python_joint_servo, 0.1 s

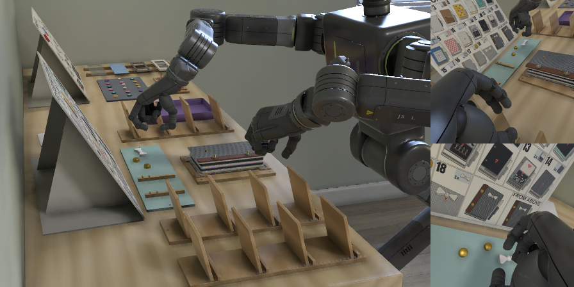R joints 102 23 -91 97 -123 94 -84, 567 -75 74, -1 0 -100, 92 -40 -1, 16, tips 17 25 106, 17 68 108, 7 44 74, -10 40 66, -21 39 60. L joints 104 87 -91 114 131 -55 -16, 402 268 132, -19 -45 -87, -77 62 -15, 26, tips 15 -26 124, 24 -67 125, 6 -68 125, -10 -41 66, -21 -39 59. Torso joints 191. Base. Camera 825 1295 531, -27 -90 -33, -96 29 0
right.servo_j([1.777, 0.406, -1.594, 1.696, -2.155, 1.641, -1.462])
right.gripper.move(0.016)
right.move_thumb(0.017, 0.025, 0.106)
right.move_index(0.017, 0.068, 0.108)
right.move_middle(0.007, 0.044, 0.074)
right.move_ring(-0.010, 0.040, 0.066)
right.move_little(-0.021, 0.039, 0.060)
left.servo_j([1.809, 1.520, -1.580, 1.995, 2.278, -0.967, -0.273])
left.gripper.move(0.026)
left.move_thumb(0.015, -0.026, 0.124)
left.move_index(0.024, -0.067, 0.125)
left.move_middle(0.006, -0.068, 0.125)
left.move_ring(-0.010, -0.041, 0.066)
left.move_little(-0.021, -0.039, 0.059)
torso.move(0.191)
base.move(0.000, 0.000, 0.000)

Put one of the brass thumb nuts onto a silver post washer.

right.servo_j([1.743, 0.364, -1.621, 1.520, -2.190, 1.627, -1.425])
right.move_ring(-0.010, 0.041, 0.065)
right.move_little(-0.021, 0.040, 0.060)
left.move_index(0.024, -0.067, 0.126)
left.move_ring(-0.010, -0.041, 0.065)
left.move_little(-0.022, -0.040, 0.059)
